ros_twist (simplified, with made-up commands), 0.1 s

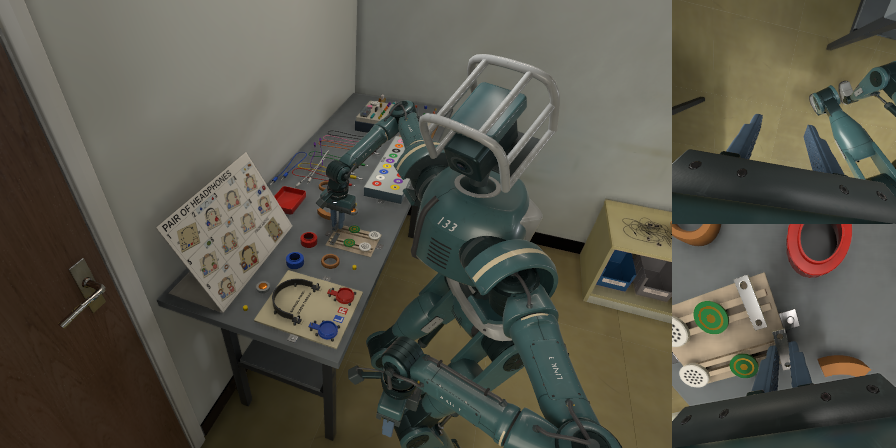R 256 -413 25, 1 0 -100, 78 -63 1, 15. L 303 298 66, 1 0 -100, -59 -81 0, 57. Base. Camera 518 716 950, -17 -76 -62, -97 22 0

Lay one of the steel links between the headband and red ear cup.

right_twist: {linear: {x: 0.024, y: 0.062, z: 0.079}, angular: {x: -0.08, y: 0.02, z: 0.40}}
right_gripper: {position: 0.009}
left_twist: {linear: {x: 0.000, y: 0.000, z: 0.000}, angular: {x: 0.00, y: 0.00, z: 0.00}}
left_gripper: {position: 0.057}
cmd_vel: {linear: {x: 0.000, y: 0.000}, angular: {z: 0.00}}
